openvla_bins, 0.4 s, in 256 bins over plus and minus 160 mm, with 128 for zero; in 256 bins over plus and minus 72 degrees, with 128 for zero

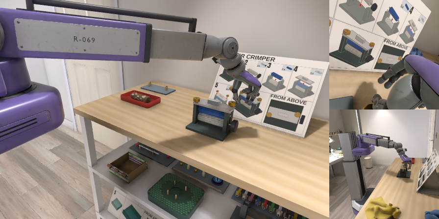R 297 -30 800, -1 91 41, 98 -8 21, 24, tips 19 31 120, 24 70 123, 6 69 123, -8 28 65, -17 31 57. Base. Camera 421, 1 -91 -41

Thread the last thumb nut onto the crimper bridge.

105 128 126 128 128 128 82 126 124 129 128 128 128 128 128 128 128 128 128 128 128 128 128 128 128
